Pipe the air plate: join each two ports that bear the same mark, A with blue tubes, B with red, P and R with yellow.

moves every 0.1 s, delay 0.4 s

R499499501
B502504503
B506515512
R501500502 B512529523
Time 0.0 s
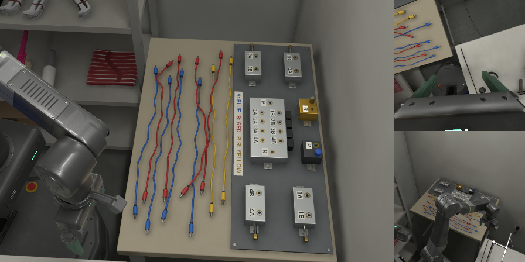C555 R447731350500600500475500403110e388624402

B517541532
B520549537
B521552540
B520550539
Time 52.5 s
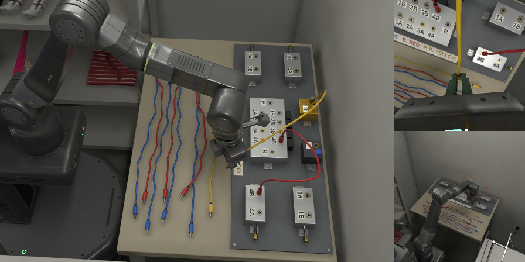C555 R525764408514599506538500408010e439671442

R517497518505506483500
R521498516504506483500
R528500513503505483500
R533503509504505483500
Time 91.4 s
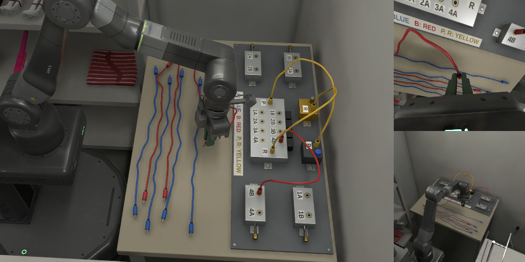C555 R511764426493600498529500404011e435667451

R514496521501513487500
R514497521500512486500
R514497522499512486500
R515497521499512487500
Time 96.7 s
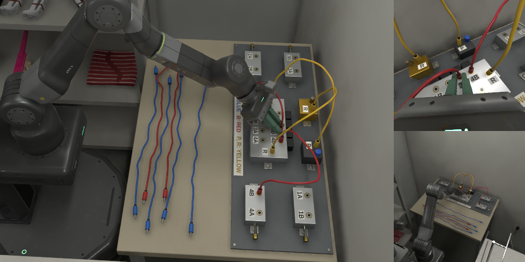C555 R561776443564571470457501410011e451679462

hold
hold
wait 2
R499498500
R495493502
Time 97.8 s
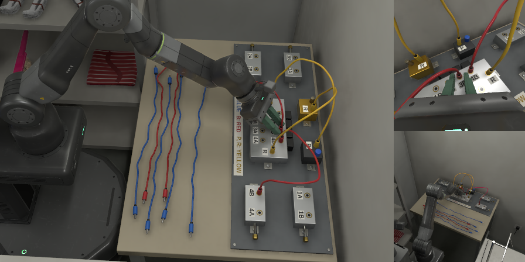C555 R560776444564571470457501410021e451678462

R457491525507502515500
R463495526508503516500
R470499527508503517500
R475501527509502517500
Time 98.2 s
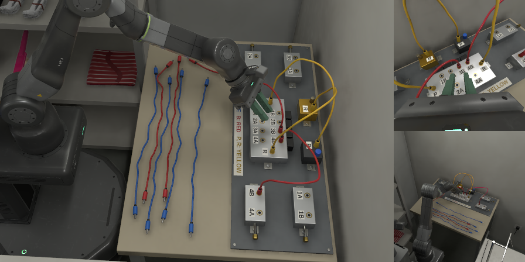C555 R549765449557578474456502410021e439670465

R479502527509503517500
R482503526509503517500
R484504527509503517500
R485504527509503516500
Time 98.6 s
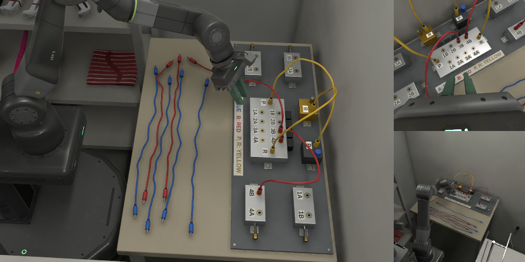C555 R532762460536591481453501412021e430665468

R486505527510503516500
R486505527510503516500
R486505527510503515500
R486504527510503515500
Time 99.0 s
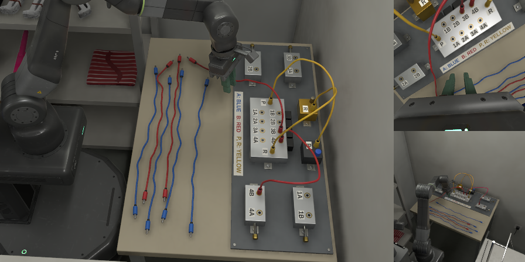C555 R525764472512599493449500414021e434667471

R486504527510503515500
R487505527511503515500
R486504527511503515500
R486504526511503515500
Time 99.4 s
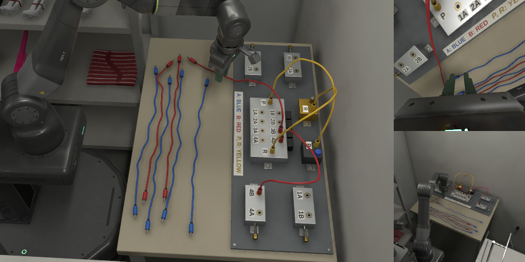C555 R519766484488599508445500416021e440672473

R486505527511503514500
R487507526511503514500
R487511526511503514500
R488516523510503512500
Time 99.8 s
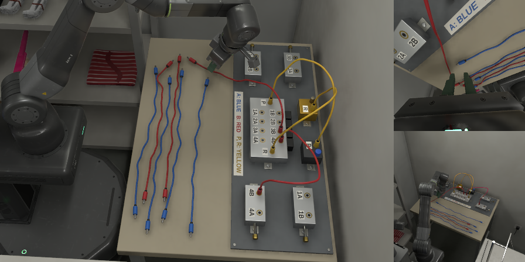C555 R513768497467591524441500419021e447677475

R492516514506502507500
R496514505502501503500
R498508501
hold
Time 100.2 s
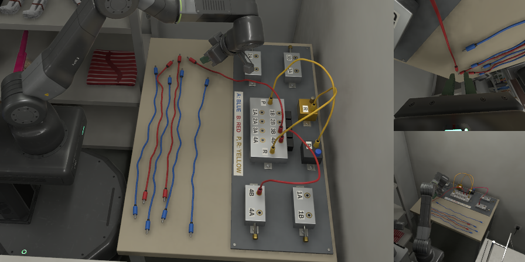C555 R507772509450577539438499422021e454684477

hold
hold
R500500499
hold
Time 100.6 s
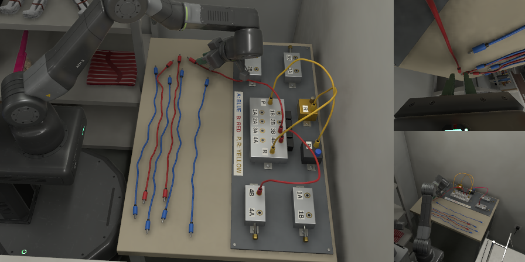C555 R505778513445571544437499423021e457688478

hold
hold
hold
hold
R499499499
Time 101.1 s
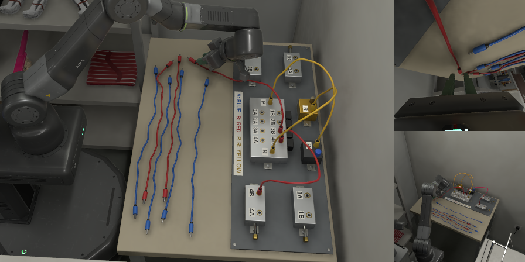C555 R505778513445571544436499423021e458688478

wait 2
R499499499
hold
R497500500
R490504507501498500500
R482509513501497500500
R482512513500498500500
R487513509
R492512505
R496509502
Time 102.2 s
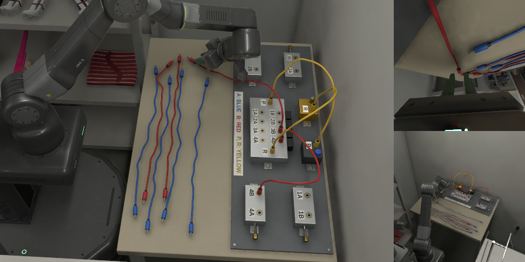C555 R502780515444571544438500422021e457687479

R498504500
hold
R499500499500500500479
hold
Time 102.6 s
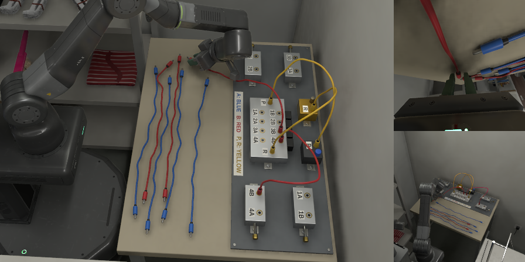C555 R498785518444571543439500421021e456687482

hold
hold
hold
hold
hold
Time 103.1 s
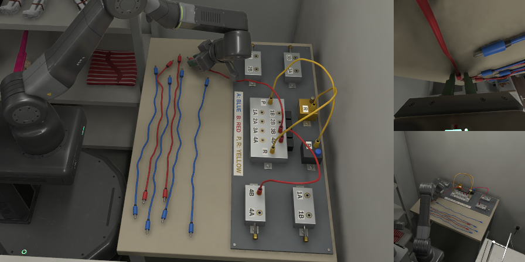C555 R497786519444571543439500421019e456688482

hold
R499493500
R499485500499499498500
R500477499496496493500
R501473499493494490500
R504473500491493488500
R508476499491493486500
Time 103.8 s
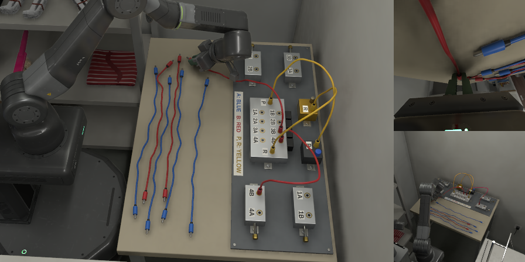C555 R498785519444570543439500421011e456687482

R513479499491493486500
R517482498491493486500
R520486498492493485500
R521488498493492485500
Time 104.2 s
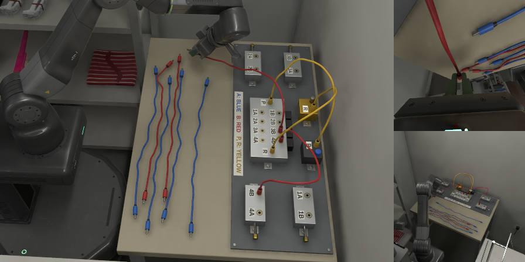C555 R499774519451581532445500416011e448680483

R522491498493492485500
R523493499494493485500
R524494498494493484500
R524494498494493484500
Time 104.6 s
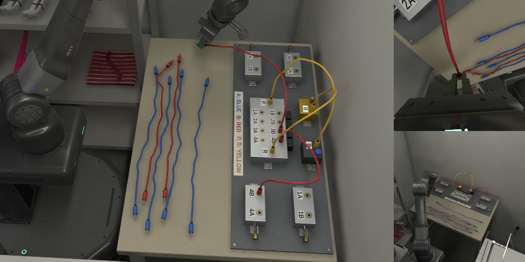C555 R506767518468593516455500411011e442676486

R523494498495493484500
R523495498495492484500
R523496498496492484500
R524496498496493484500
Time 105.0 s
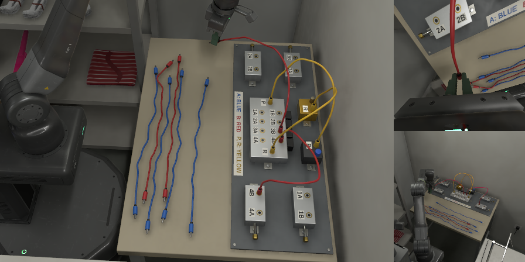C555 R517764518489599504465500406011e439675488

R526496498497493484500
R528497498497493483500
R531498497497494483500
R536498497498494483500
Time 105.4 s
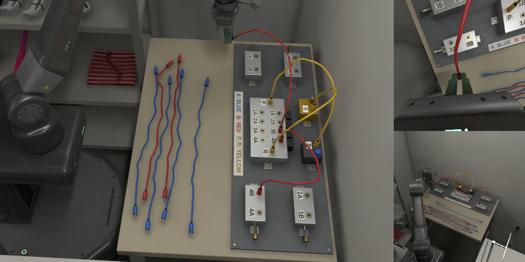C555 R528762517513599497476500403011e437674490

R545500496499495484500
R551501496499497484500
R553502496499497484500
R552503496499498485500
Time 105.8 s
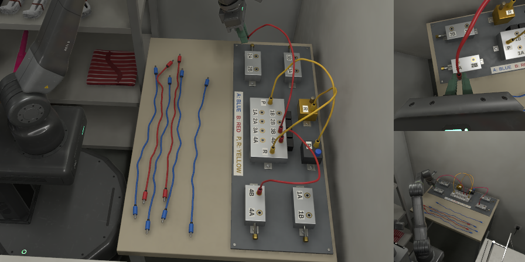C555 R541761517538592494487499401011e437675490

R545511496499498487500
R535519497500498490500
R522519497500499494500
R511514498500500497500
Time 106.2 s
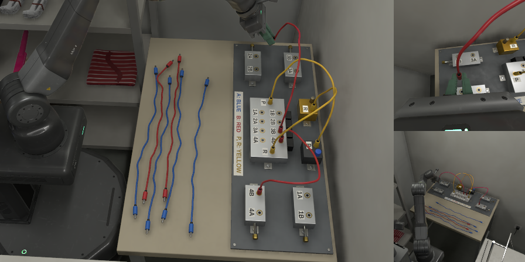C555 R562761516559581496493500400011e446682491

R503507498
R500502498
hold
hold
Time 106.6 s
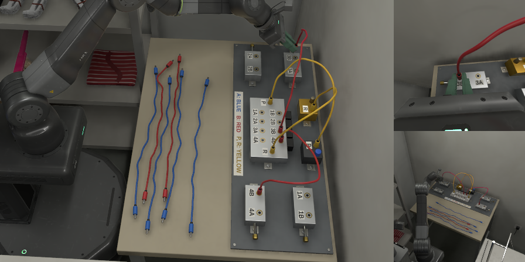C555 R578768515570572497495500400011e456692493

hold
R500502499500500498500
R500505499500500496500
R499506499500500497500
R499505500
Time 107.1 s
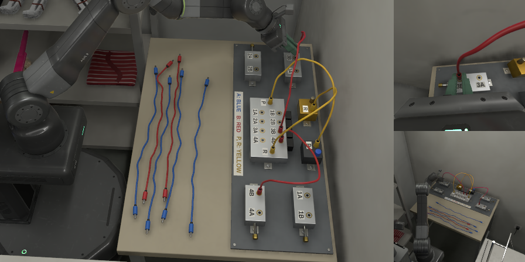C555 R580770515571571496495500400011e457693493

R499505500
R499506499
R498506499
hold
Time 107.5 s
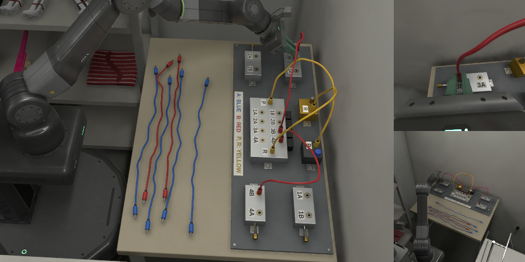C555 R580772515573568496495500400011e458694493

hold
R498509499500500502500
R498515499500500503500
R498517499500500504500
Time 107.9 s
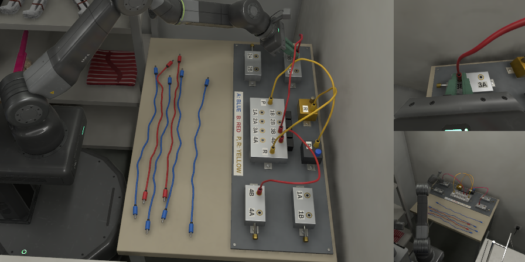C555 R580774515574567496495500400011e458695493

R498520499500500505500
R498520499
R498523499500501506500
hold
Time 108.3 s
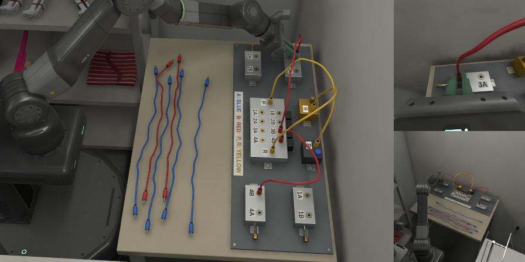C555 R580775515574567496495500400011e459695493

hold
hold
hold
hold
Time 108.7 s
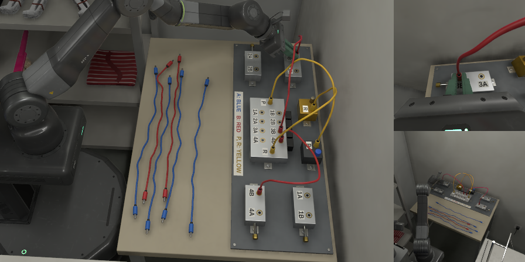C555 R580775515574568496495500400011e459696493

R498523499500500506500
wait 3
R498511499500500503500
R499500499500500501500
R499498499500500501500
hold
hold
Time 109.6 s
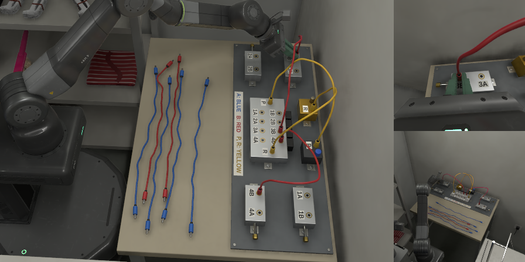C555 R580775515574568496495500400011e459696493

R499499500
R499501500500500500510
hold
hold
hold
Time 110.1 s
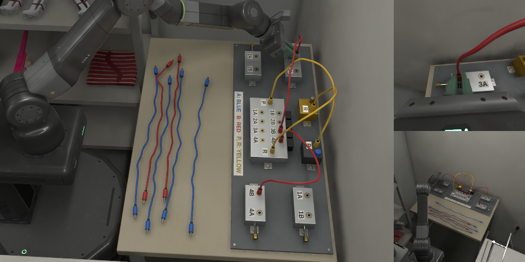C555 R580775515573568496495500400011e459695493

R498498499
R494492499
R489485499500500501500
R479476500501499504500
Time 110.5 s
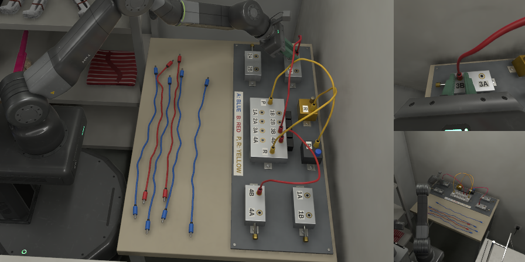C555 R580776515573568496495500400021e459696493

R468473501501498508500
R457477501500498511500
R449486502500498512500
R446491501500497512500
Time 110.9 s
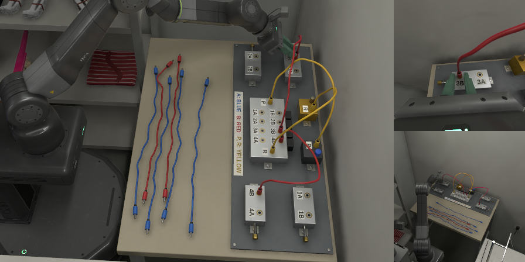C555 R577772515572569496495500400021e457693493

R446493499500497512500
R449495491500495514500
R454497482499492516500
R464498474499491516500
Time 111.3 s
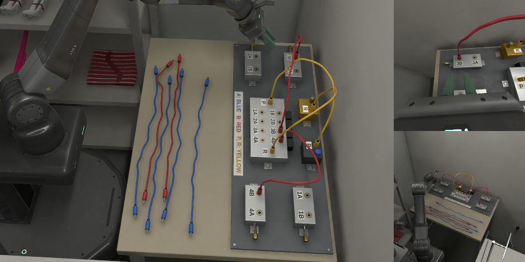C555 R557763516561579499499500400021e444680490

R473500469498490516500
R481502466498489515500
R486502464497489515500
R488502463496489514500
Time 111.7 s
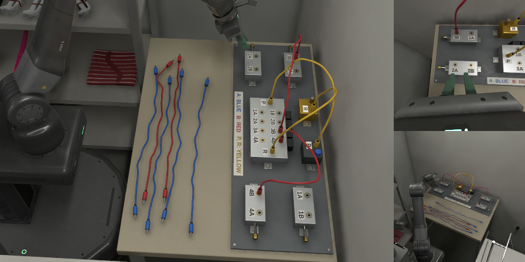C555 R537761511543590504509500400021e432670485

R489503462496488514500
R489502462496488514500
R489502461495489513500
R489502461494488512500
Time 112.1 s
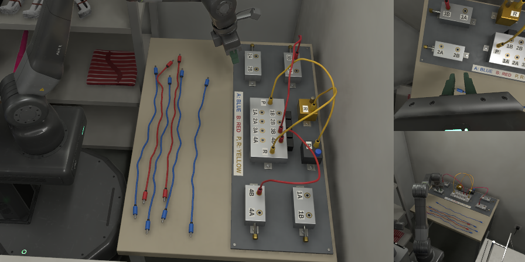C555 R529762496521598505525500403021e432668478

R489503460494487511500
R488503460493487511500
R488503459492488511500
R488503459492487510500
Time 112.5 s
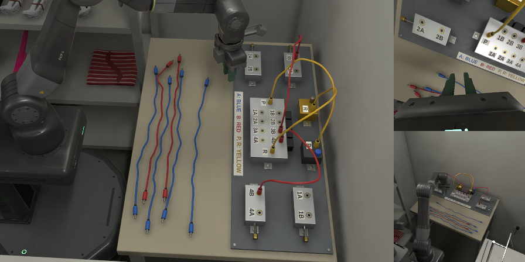C555 R525763479501600501543500409021e438670473

R488503458493487509500
R488502457492487509500
R488503457491486508500
R488503456491485507500
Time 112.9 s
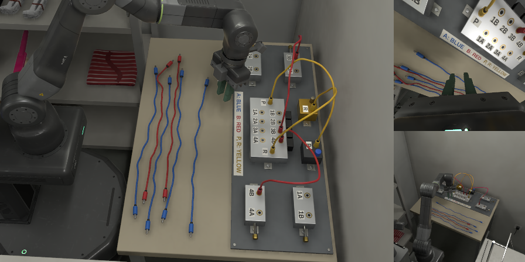C555 R520765461485598489560500420021e442673469

R487502455491486507500
R487503455491486506500
R487503454491485505500
R486502454491485505500
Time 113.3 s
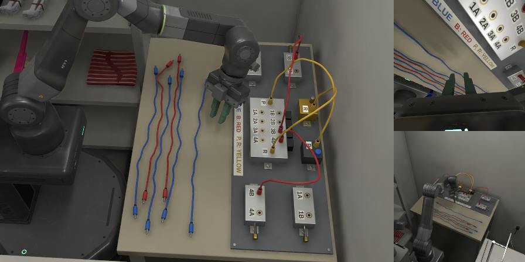C555 R515766442477593473575500434021e445674465

R486503453491485504500
R487504452491484503500
R486503452491484503500
R486503452491485502500
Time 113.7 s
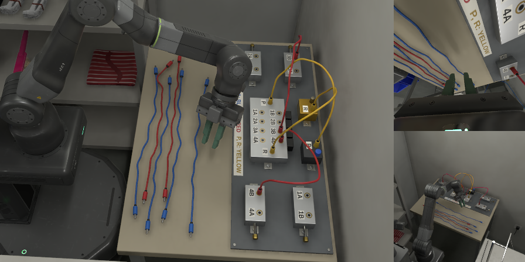C555 R510768422476586455588500453021e444673460

R486505452491485501500
R487510455492485501500
R489514462494487501500
R493516477496493500500
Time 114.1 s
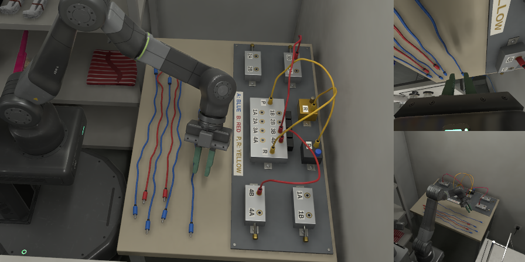C555 R504769400484578440597500475021e441671454

R497515492
R499509500
hold
hold
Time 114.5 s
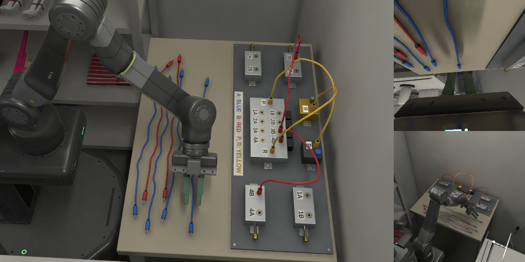C555 R499775382496571430600501495021e439670445

hold
hold
R500499500500499500500
R499500498
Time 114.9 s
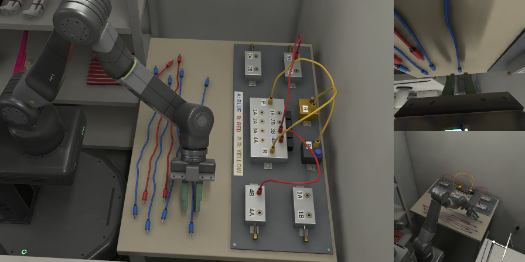C555 R499778381497571429600500496021e441672444

R498504490
R499509481
R499512480500499500500
R499514485
R498512492
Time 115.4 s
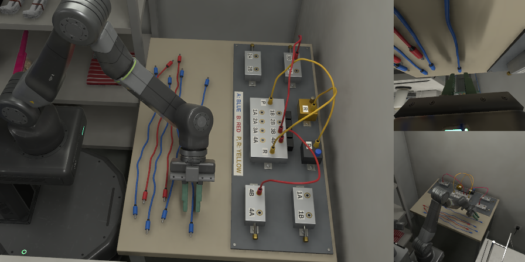C555 R499778380497571429600500496021e441672443

R499509496
hold
hold
R499500501500500499479
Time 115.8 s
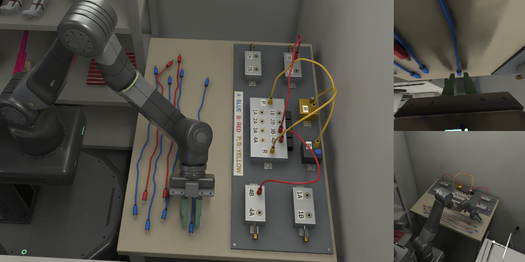C555 R499784372498571429600500497021e444675438

hold
hold
hold
hold
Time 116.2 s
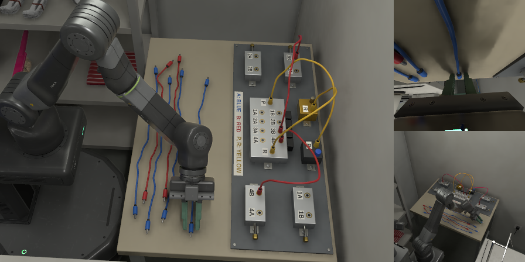C555 R499786372498571429600500497021e445676437

hold
R500499500500500500500
hold
hold
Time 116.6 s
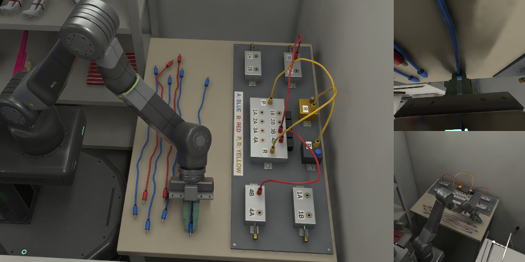C555 R498786372498571429600500497010e445676437

hold
hold
hold
R499499501
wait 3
R499492501501501500500
R499485501502502500500
R500481500506506499500
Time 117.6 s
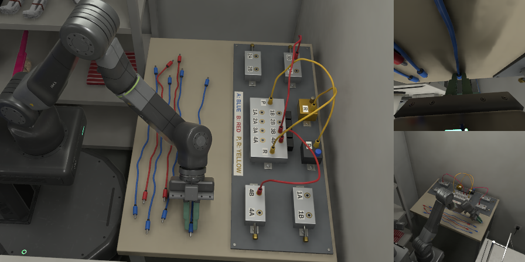C555 R498786372498571429600500497010e445676437

R501480500510510499500
R501481500513512499500
R501484501513512498500
R503486502513512497500
